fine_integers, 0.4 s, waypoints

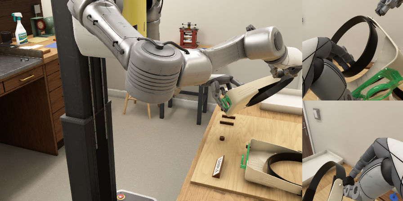R 631 -19 1161, -13 61 -79, 88 43 19, 7, tips 16 35 134, 16 68 135, 7 48 67, -11 47 60. L 500 17 1023, 63 -29 -72, -72 -57 -40, 66, tips 12 -9 134, 26 -90 135, 7 -93 136, -11 -47 60. Base. Camera 571 -1009 1466, -33 85 -40, 93 36 0
63091,-1856,116056,-13119,-22614,-6751,679,1601,3517,13421,1638,6794,13548,717,4838,6748,-1075,4713,5996,49960,1742,102276,-24777,14208,-11408,6617,1174,-893,13417,2637,-8991,13527,697,-9270,13553,-1071,-4697,6033,0,0,0

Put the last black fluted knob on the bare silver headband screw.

62663,-735,115056,-13177,-22571,-6649,0,1684,4821,12985,1824,5387,13079,714,4840,6743,-1074,4719,5996,49920,1711,102302,-24753,14204,-11425,5152,1475,-5600,12317,2400,-6494,13117,531,-6748,12974,-1070,-4702,6032,28,-41,2
